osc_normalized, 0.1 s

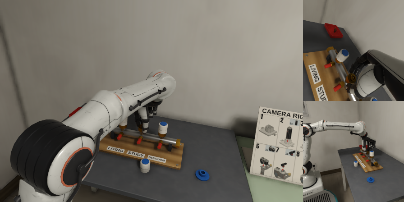R 676 -165 105, 1 -3 -100, 94 35 0, 37, tips 21 37 177, 33 95 178, 9 96 178, -14 57 92, -31 57 82. Base. Camera -55 -201 595, 90 0 -44, 4 -100 8

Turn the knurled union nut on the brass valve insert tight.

[0.000, 0.000, 0.000, 0.000, 0.007, 0.237, 0.46, 0.000, 0.000, 0.000, 0.000, 0.000, 0.000, 0.000, 0.000, 0.000, 0.000, 0.000, 0.000, 0.000, 0.000, 0.000, 0.000, 0.000, 0.000]
